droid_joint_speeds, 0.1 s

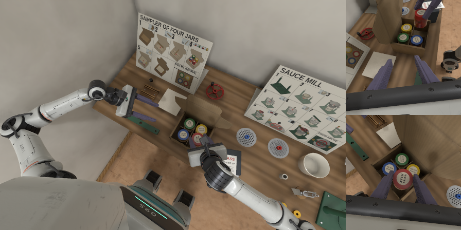R joints 59 35 -67 131 -131 84 44, 419 -22 928, 43 39 -82, 66 -75 -1, 55. L joints 27 76 -31 119 -76 56 -40, 428 212 935, 26 -65 -71, -93 -38 0, 63. Torso joints 353. Base. Camera 273 -30 1624, 25 22 -94, 50 -86 -6

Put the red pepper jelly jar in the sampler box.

[0.00, -0.01, 0.00, -0.01, -0.01, 0.01, 0.00, 0.65, 0.00, 0.00, 0.00, 0.00, 0.00, 0.00, -0.01, 0.51, 0.000, 0.000, 0.000, 0.00]
